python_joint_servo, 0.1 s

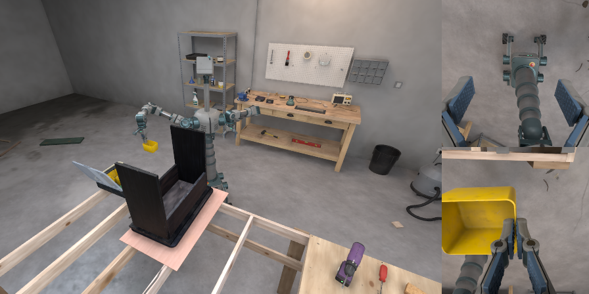R joints 42 125 -34 100 -62 94 -151, 252 -610 1125, 1 0 -100, -63 -78 -1, 2. L joints 127 30 -95 97 -60 98 -112, 441 96 1153, 0 0 -100, 0 -100 0, 96. Torso joints 321. Base. Camera 2003 -419 2076, -82 23 -52, 27 96 0
right.servo_j([0.730, 2.177, -0.588, 1.740, -1.086, 1.634, -2.636])
right.gripper.move(0.002)
left.servo_j([2.211, 0.526, -1.665, 1.698, -1.052, 1.702, -1.958])
left.gripper.move(0.096)
torso.move(0.321)
base.move(0.000, 0.000, 0.000)

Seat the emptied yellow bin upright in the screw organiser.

right.servo_j([0.731, 2.179, -0.586, 1.744, -1.084, 1.634, -2.633])
right.gripper.move(0.000)
left.servo_j([2.211, 0.529, -1.665, 1.700, -1.052, 1.702, -1.959])
base.move(0.004, -0.057, 0.039)
